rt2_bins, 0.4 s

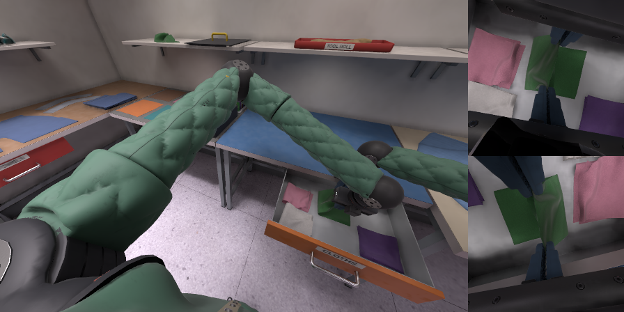R 685 -203 730, 9 8 -99, 2 100 8, 4. L 594 -198 731, 37 7 -93, -2 -100 -8, 2. Base. Camera 140 30 1261, 69 31 -65, 41 -91 -1

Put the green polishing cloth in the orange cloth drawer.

0 128 110 111 141 117 127 243 128 109 109 141 118 126 255 128 128 128
